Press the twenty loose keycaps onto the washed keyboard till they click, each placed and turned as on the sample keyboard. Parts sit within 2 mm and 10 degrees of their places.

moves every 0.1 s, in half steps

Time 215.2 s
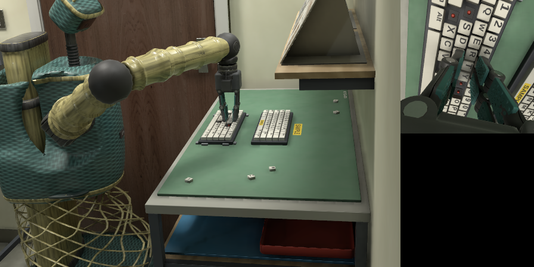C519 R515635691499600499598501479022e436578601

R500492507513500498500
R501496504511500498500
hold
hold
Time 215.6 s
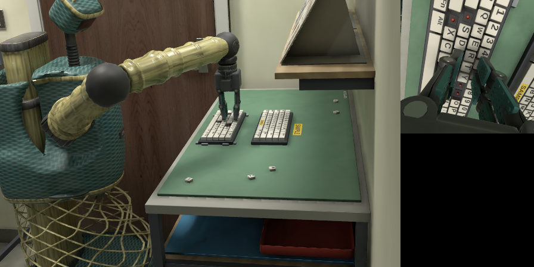C519 R515634692501600506598501479026e434580599

R499498503
hold
hold
R498500501500500500474
hold
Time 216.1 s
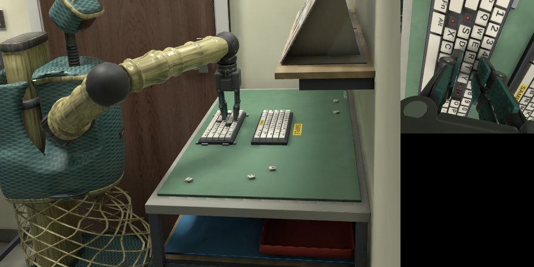C519 R515634692501600506598500479025e434580599

R500500500
hold
hold
hold
R501502502
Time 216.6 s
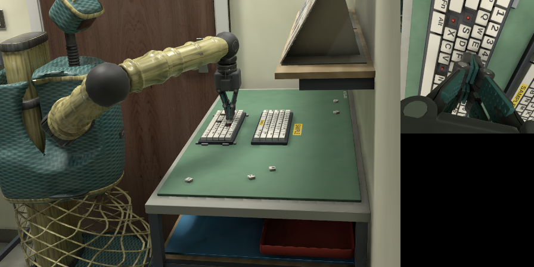C519 R515634692501600506598501479000e434580599

R501508502e505510497
R498516501
R500522500
R500524500
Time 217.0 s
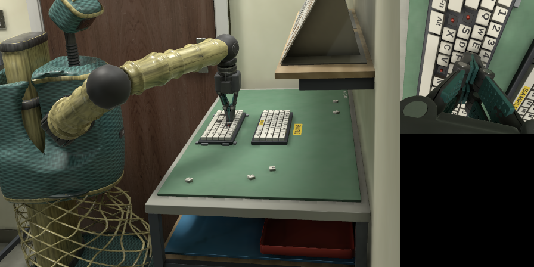C519 R515636692501600505598500479000e435581599

R500532500
R500536500
hold
hold
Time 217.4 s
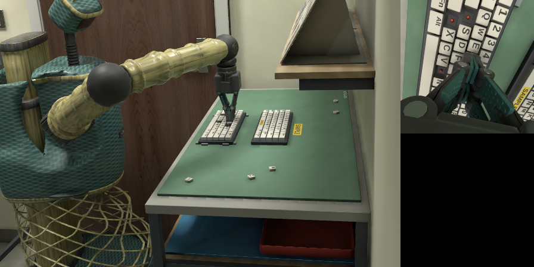C519 R515636692501600503598499479000e435580600

R500502500
R502472503506502501524e497500499
R516450509507508500500
R532442519511518498500
